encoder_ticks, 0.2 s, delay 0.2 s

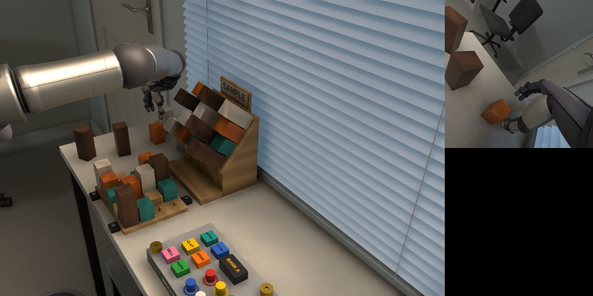R joints 95 8 64 64 -39 -45 -60, 528 123 821, 0 0 -100, -5 100 0, 49, tips 13 8 104, 20 70 105, 5 70 105, -8 33 55. Torso joints 706. Base. Camera 49 -951 1390, 48 71 -51, 83 -56 0
3130,2141,2773,2775,1599,1531,1362,49,13,8,104,20,70,105,5,70,105,-8,33,55,706,0,0,2048

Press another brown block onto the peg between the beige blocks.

3104,2134,2767,2759,1597,1545,1344,49,13,8,104,20,70,105,5,70,105,-8,33,55,706,0,0,2048
